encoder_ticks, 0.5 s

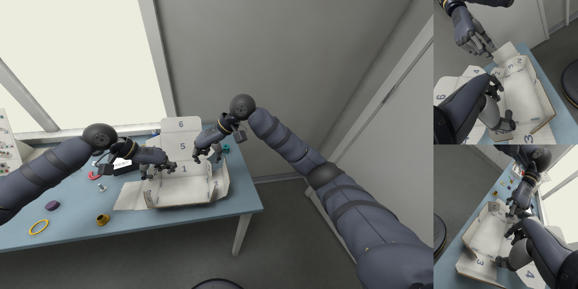R joints 65 24 -49 100 84 -87 -21, 490 -12 174, 0 0 -100, 7 100 0, 31, tips 15 15 124, 15 78 125, 6 44 75, -10 40 66, -21 39 60. L joints 63 54 -58 110 95 -71 -27, 478 159 124, 0 0 -100, -23 97 0, 30, tips 16 -16 107, 16 -78 108, 6 -44 74, -10 -40 66, -21 -39 59. Torso joints 631. Base. Camera 134 -9 551, 76 -8 -65, -10 -99 0
2785,2318,1493,3183,2999,1055,1814,31,15,15,124,15,78,125,6,44,75,-10,40,66,-21,39,60,2768,2666,1388,3301,3130,1245,1739,30,16,-16,107,16,-78,108,6,-44,74,-10,-40,66,-21,-39,59,631,0,0,2048

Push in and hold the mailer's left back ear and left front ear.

2785,2320,1494,3189,3000,1054,1818,31,15,15,124,15,79,125,6,43,74,-10,40,66,-21,39,60,2767,2666,1387,3301,3130,1246,1739,35,20,-6,113,20,-73,111,6,-44,75,-10,-40,66,-21,-40,65,631,0,0,2048
